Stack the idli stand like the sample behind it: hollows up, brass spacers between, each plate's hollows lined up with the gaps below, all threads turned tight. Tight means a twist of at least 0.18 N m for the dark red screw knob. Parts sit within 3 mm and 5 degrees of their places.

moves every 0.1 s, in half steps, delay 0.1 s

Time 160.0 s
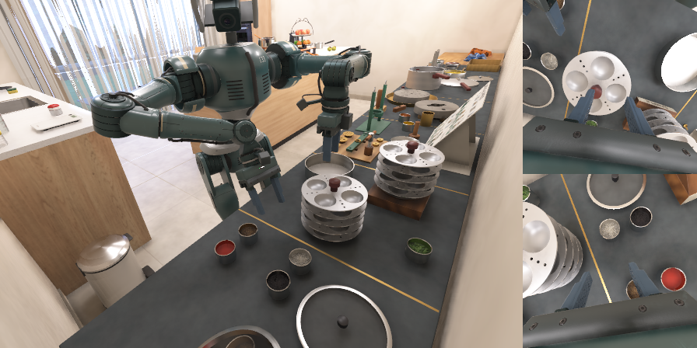C531 R496610392530588464423499436064e409539396 L538582417499600499554501584052e574535484

L491458553
L494472535502500501500
L496486516
hold
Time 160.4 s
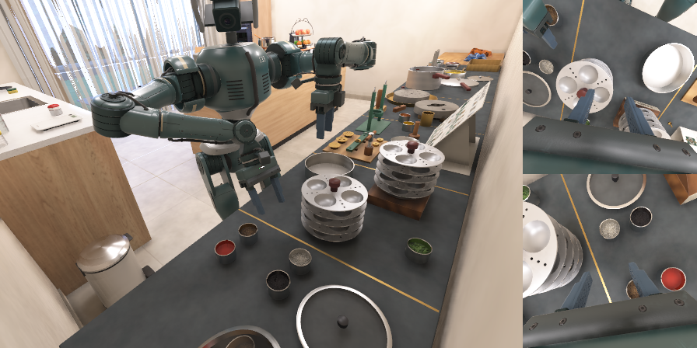C531 R496610392530588463423499436064e409539396 L536572429499600499554501584052e579531491

hold
hold
hold
hold
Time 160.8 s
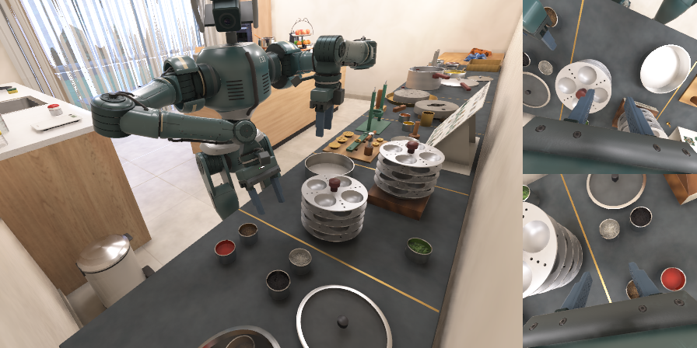C531 R496610392530588463423499436064e409539396 L536572430499600499554501584052e579530491

hold
hold
hold
hold
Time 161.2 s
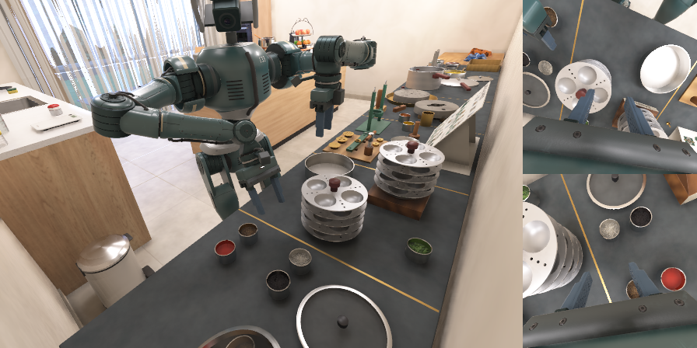C531 R496610392530588463423499436064e409539396 L536572430499600500554501584052e579530491

done
